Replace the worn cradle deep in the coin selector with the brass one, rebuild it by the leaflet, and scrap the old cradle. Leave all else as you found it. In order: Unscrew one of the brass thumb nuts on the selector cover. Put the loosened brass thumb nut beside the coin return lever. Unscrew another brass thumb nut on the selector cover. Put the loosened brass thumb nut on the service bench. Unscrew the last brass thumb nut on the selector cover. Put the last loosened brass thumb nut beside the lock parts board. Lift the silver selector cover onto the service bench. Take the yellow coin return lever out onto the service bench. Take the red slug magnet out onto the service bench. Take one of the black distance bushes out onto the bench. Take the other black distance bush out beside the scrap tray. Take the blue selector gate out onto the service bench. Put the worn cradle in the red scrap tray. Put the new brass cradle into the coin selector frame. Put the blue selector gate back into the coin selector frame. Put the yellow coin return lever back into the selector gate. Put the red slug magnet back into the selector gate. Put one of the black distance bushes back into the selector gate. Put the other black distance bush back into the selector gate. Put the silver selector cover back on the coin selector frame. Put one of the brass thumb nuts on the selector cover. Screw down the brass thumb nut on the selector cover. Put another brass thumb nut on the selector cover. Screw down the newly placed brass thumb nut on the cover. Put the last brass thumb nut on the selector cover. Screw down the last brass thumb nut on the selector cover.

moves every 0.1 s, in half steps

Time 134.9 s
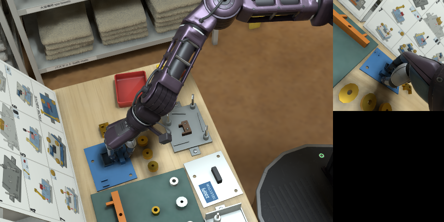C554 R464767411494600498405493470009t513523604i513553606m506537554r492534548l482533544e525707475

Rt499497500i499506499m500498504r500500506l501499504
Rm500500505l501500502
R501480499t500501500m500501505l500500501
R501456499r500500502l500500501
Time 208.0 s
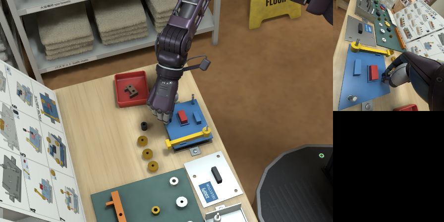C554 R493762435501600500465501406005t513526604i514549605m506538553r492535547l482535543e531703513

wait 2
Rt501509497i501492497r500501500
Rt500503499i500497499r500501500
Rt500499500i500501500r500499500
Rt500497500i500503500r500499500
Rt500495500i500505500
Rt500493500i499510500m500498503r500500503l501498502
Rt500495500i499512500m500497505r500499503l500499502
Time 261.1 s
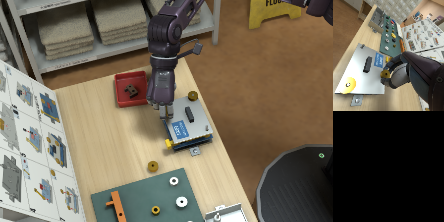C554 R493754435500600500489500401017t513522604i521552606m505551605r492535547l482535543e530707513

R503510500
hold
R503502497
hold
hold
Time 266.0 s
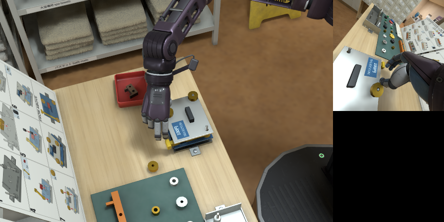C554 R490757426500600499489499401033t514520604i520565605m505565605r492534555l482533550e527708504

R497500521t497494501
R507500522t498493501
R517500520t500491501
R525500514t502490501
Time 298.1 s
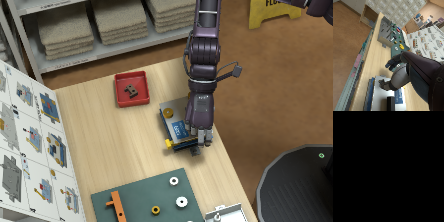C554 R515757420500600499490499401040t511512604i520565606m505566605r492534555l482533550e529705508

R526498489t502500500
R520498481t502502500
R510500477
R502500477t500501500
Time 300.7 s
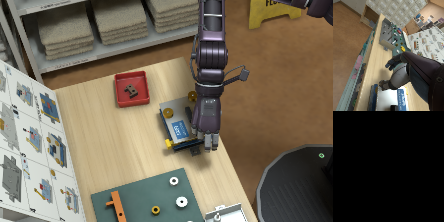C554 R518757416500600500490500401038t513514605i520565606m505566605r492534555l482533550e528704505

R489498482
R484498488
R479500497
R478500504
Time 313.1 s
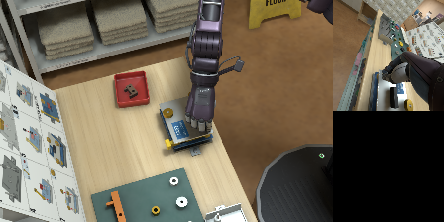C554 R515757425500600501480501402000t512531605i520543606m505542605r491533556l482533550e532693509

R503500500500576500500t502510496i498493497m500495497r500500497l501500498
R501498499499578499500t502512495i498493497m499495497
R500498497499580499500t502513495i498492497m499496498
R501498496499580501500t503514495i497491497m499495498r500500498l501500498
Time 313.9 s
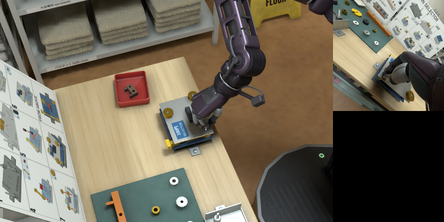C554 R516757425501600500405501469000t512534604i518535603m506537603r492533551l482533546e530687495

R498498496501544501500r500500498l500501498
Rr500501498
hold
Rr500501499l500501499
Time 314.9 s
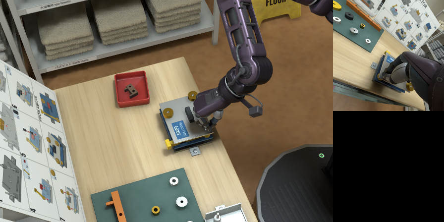C554 R516757425500600500401500488000t512533604i518536603m506537604r492535547l482535543e531684489

Rt500501499i503510503m500508501r500499502l501499503
Rt500485500i503523503m500522502r500499505l501498506
Rt499479500i503525502m500526502r500498507
Rt500480501i501523500m500525501
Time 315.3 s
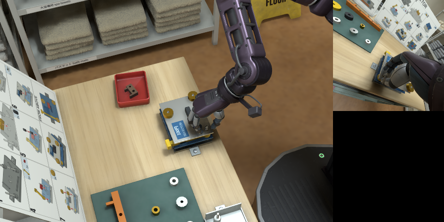C554 R516757425500600500401500488020t512522604i521554606m506555605r492534552l482533548e531684489

R503500500t500490500i499512499m499512500r500500503
Rt500497500i499505500m499503500l500500501
Ri499500500
Rt501501500i499499500m500498500
hold
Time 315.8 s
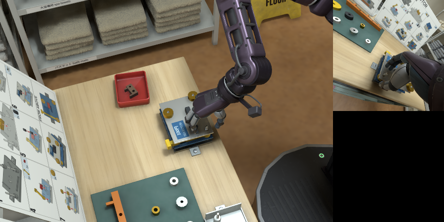C554 R516757425500600500401500488039t512513604i520565605m505565605r492534555l482533550e531684489

R501498499500492500500
R500498497500478500500
R500498497500462500500
R500498497500448500500
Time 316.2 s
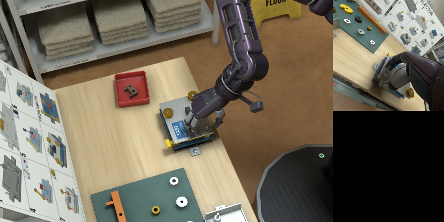C554 R516757425500600500404500470039t513514604i520565605m505565605r492534555l482533550e531684492

R501498499500442500500
R501498499500440500500e508506548
R501500499500440500500
R501498499500440500500
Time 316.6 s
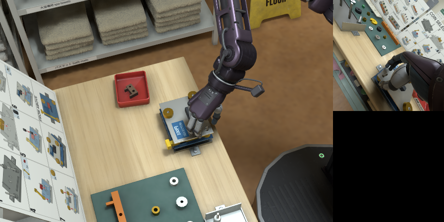C554 R516757425500600501424501435039t513514604i520565605m505565605r492534555l482533550e532686501

R500500500500440500500e503520541
R500498500500440500500
R501500499500440500500
R501498499500440500500
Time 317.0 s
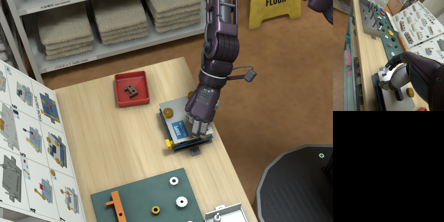C554 R515757425501600501457501410039t513514604i520565605m505565605r492534555l482533550e533689507

R501498499500444500500
R500498500499452501500
R501500499499464501500
R501500499500476500500
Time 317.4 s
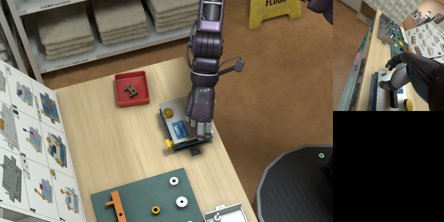C554 R515756425500600500486500401039t513514604i520565605m505565605r492534555l482533550e532693509

R501500499500488500500
hold
hold
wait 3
Rt500505500i500495500m500495500
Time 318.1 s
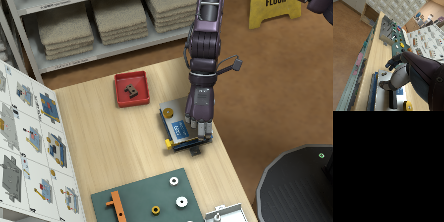C554 R515756425500600500489500401038t513514604i520565605m505565605r492534555l482533550e532694509

hold
Ri500495500m500495500
Rt500504500i500495500m500495500
Rt500504500i500495500m500495500
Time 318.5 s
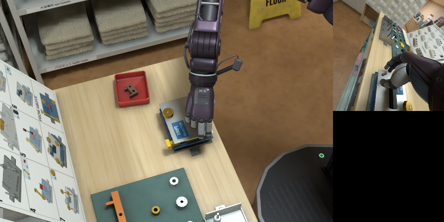C554 R515756425500600500489500401026t513519604i520558605m505558605r492534555l482533550e532694509

Ri500495500m500495500
Rt500504500i500495500m500495500
Rt500504500i500495500m500495500
Rt500504500i500495500m500495500
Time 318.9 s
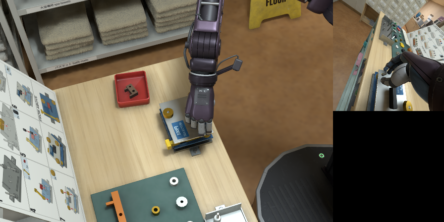C554 R515756425500600500489500401015t513524604i520552605m505551605r492534555l482533550e532694509

Rt499504500i500495500m500495500
Rt499504500i500494500m500495500
Rt500504500i500494500m500495500
Rt500505500i500494500m500494500
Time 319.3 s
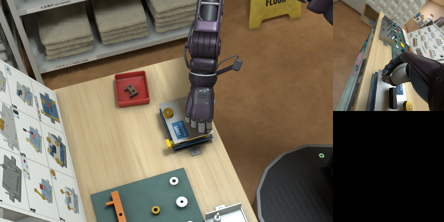C554 R515756425500600500489500401004t513529604i520545606m505545606r492534555l482533550e532694509

Rt500505500
Rt500505500i500498499
Rt500502499i499496499m500499499
Rt501507497i498494498m500497498r500500499l500500499
Rt502512495i498492497m500495497r500500497l500500498
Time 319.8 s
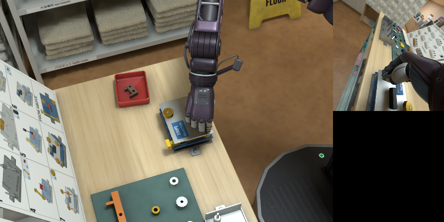C554 R515756425500600500489500401000t512531604i520543606m505541605r492534555l482533550e532694509

R503500500500516500500t502513495
R503498500501544499500i497491497m499495498l501500498e506482500
R504498498503566500500r500500498l501501498
R503498497500576500500t503513495i496490496m499495497r500500498
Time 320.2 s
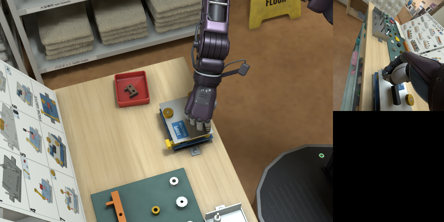C554 R515757425501600501465501406000t511533604i520542606m505539604r492534552l483533547e532691509

R503498497499578501500t504516494m500495497r500500498l500500498
R500498497499578501500t504517494i497491496r500500498l500500498
R500498497499580501500m499494497r500500498
R500498497500580500500t504518493i498491496r500501498l500501498e489490450
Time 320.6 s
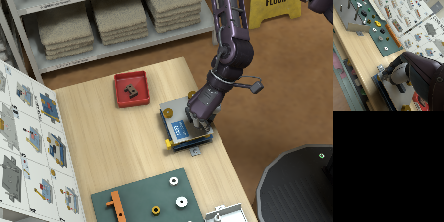C554 R516756425501600500422501437000t509532604i519540605m505538603r492534549l482533545e531689503

R499498499500580500500e494476435
R498500496500580500500e499468424
R498500496500564500500i498495498r499501499l500501499e504470433
R498498496500534500500
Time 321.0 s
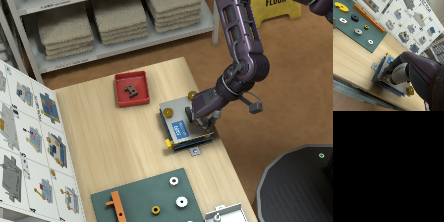C554 R516756425500600500401500484000t509533604i520535603m503538604r492535548l482534543e531684490

R498498496
Ri499499499r500501499
hold
R500500497
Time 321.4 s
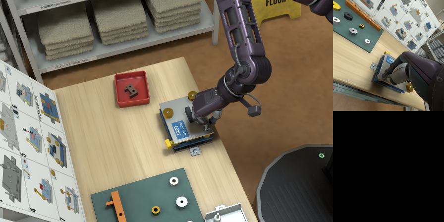C554 R516756425500600500401500489000t509533604i517531601m503538604r492536547l482535543e531684489

Ri500501500
hold
hold
hold
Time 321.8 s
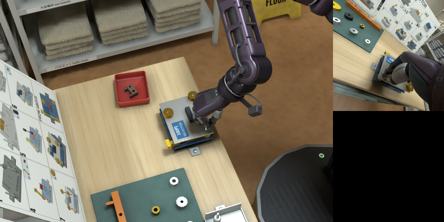C554 R516756425500600499401500488000t509534603i517532601m503539604r492536547l482535543e531684489

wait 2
Rt505507497i503508503m502501499r500499501l500499501
Rt504491500i505521505m501513501r500498505l501498505
Rt504480501i505531505m501524501r500499505
Rt503479501i505532504m501523501r500499507l500499503
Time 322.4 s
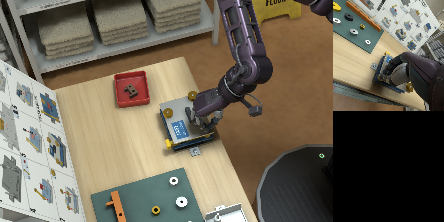C554 R516756425500600499401500488011t512527604i521549606m504551605r492534551l482533546e531684489

Ri500518499m501514500l500500501
Rt500494500i499506499l500500501
Rt500499500i498501500
R503500497500498500500l500500501
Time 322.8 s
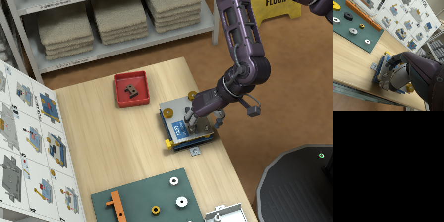C554 R515756425500600499401500488040t513513604i521566605m505565605r492534555l482533548e531684489

R501500499500484500500t500501500i499499500m500499500l500500501
R500498497500470500500l500500502
R501498499501454501500
R503498497501444501500
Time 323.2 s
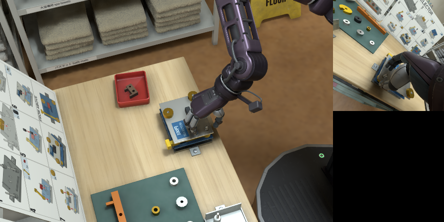C554 R515756425500600500404500471038t513514604i520565605m505564605r492534555l482533550e531685494

R504500498500440500500e507508549
R503500500500440500500
R501498499500440500500
R501498499500440500500
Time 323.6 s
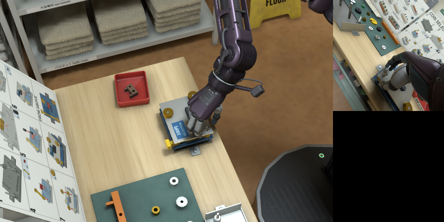C554 R515756425500600501424501435038t513514604i520565605m505564605r492534555l482533550e532686502

R501500499500440500500e502522537
R503500500500440500500
R503500500500440500500
R501500499500442500500
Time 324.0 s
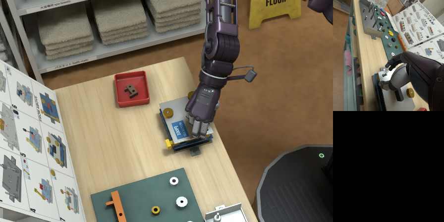C554 R516757425500600501457501410038t513514604i520565605m505564605r492534555l482533550e533689508

R501500499500448500500
R501500499500456500500
R501500499499470501500
R503500497499482501500
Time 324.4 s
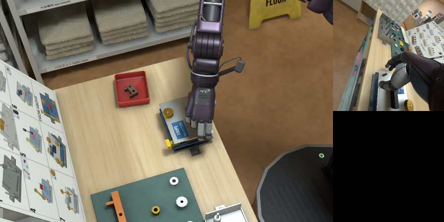C554 R515757424500600500486500401038t513514604i520565605m505564605r492534555l482533550e532694509

R504498498500492500500
R503498500
hold
hold
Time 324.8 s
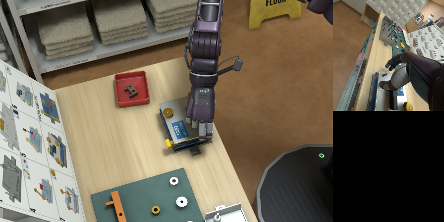C554 R516757425500600500489500401038t513514604i520565605m505564605r492534555l482533550e532695509

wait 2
Rt500505500i500495500m500495500
hold
Ri500495500m500495500
Rt500504500i500496500m501495500
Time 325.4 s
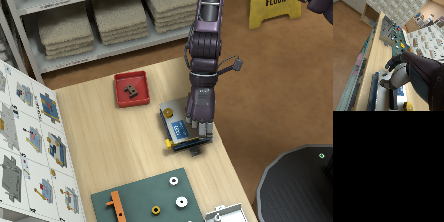C554 R516757425500600500489500401029t513518604i520560605m505559605r492534555l482533550e532695509

Ri500496500m501495500
Rt500503500i500496500m500495500
Rt500504500i500496500m500495500
Ri500496500m500495500
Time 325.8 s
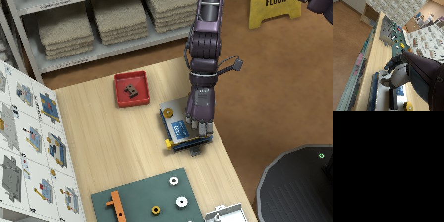C554 R516757425500600500489500401020t513522604i520555605m505553605r492534555l482533550e532695509

Rt500504500i500496500m500495500
Rt500504500i500495500m500495500
Rt500504500i500495500m500494500
Rt500504500i500495500m500494500
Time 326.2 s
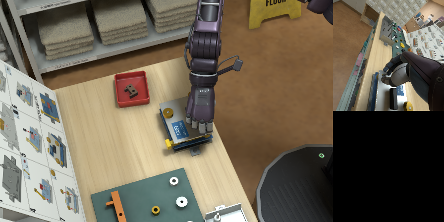C554 R516757425500600500489500401009t513526604i520549605m506547606r492534555l482533550e532695509

Rt499504500i500495500m500495500
Rt499504500i500495500
Rt500504500i500495500
Rt500501500i500498500m500499500
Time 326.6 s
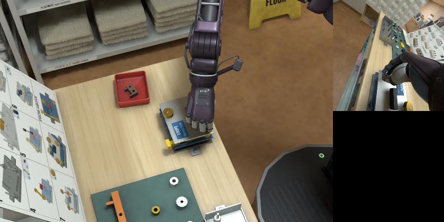C554 R516757425500600500489500401000t512530605i520544606m506542606r492534555l482533550e532695509

R503500497500504500500t501506498i499498498m499496498r500500499
R501500499501530501500t501512495i498495497m499494496r500500498l501500498
R501500499501558501500r500500497e507474495
R503498497500574500500t501511496m500496498
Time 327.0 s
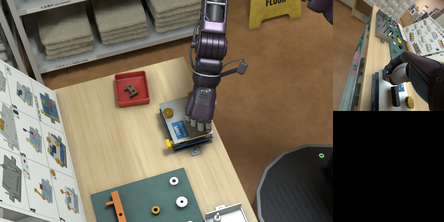C554 R516757425500600501471501404000t512532604i520543605m505538603r492534554l482533549e532691509

R503498497499578499500t502512496i498494498m500496498r500500498l500500498
R501498496500580500500t503514495m499495498r500500498
R501498496499580501500t503515494i498494497r500500498l500500498
R500498494500580503500t503516494i498493497m500495498r500500498l501501498e489490450
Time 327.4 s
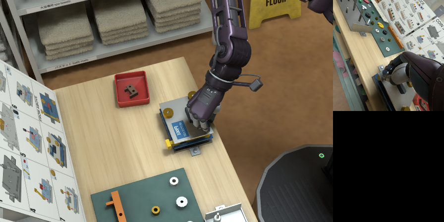C554 R516757425501600500426501433000t511533603i519541604m504536603r492534551l482533546e531690504

R500498494500578500500r500500498e493480439
R500498494500578500500m501496498r500500498l500500498e498468428
R498498496501576501500r500501498l500500498e505458423
R496498499501550501500
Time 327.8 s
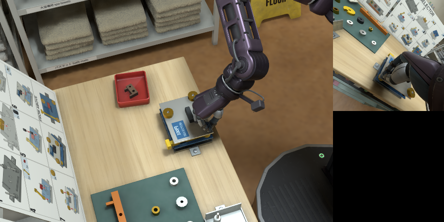C554 R516757424501600499402501479000t512534604i518538603m503535603r492534549l482534544e531685491

R496500499501522501500l500501499e506482473
Rr499501499
hold
hold
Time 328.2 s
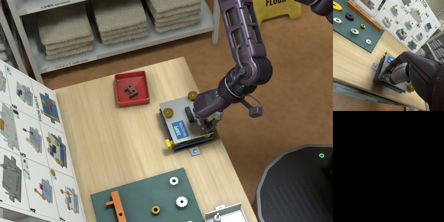C554 R516757424500600499401500488000t513534604i518538603m503535603r491535548l482535543e531682488

R500500497500500500500r500501499l500501500
hold
R499500499
hold
Rt502513494i500497498m501498498
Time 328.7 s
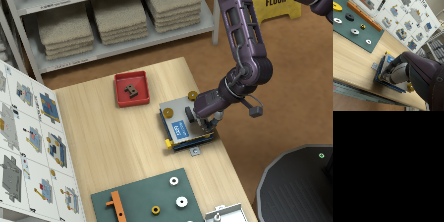C554 R516757424500600499401500488000t513535603i518539603m503535603r491536547l482535543e532682488

Rt501502498i501507501m502507501r500499502l500500501
Rt500487501i503519502m501521503r500498505l501498504
Rt499479501i502525502m501524503r500498507
Rt499479501i501520501m500527502r500499506l500499503
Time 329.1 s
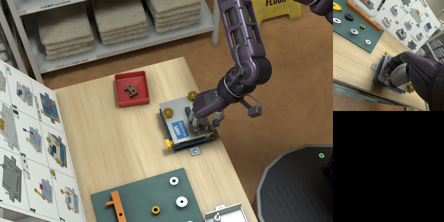C554 R516757424500600499401500488025t513520604i521560605m505556605r492534553l482534547e531682488

Rt500489500i499509500m500514500
Rt500497500m500506500l500500501
R503500500r500500501l500500501
R501500499500494500500m500499500l500500501
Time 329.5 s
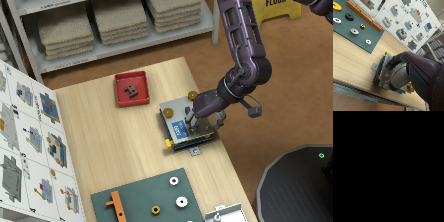C554 R516757424500600499401500488039t513514604i520565605m505566605r492534555l482534548e531682488

R500500500503480500500l500500501
R499498501503466500500l500500501
R499498501500452500500
R500498500500444500500e505506551
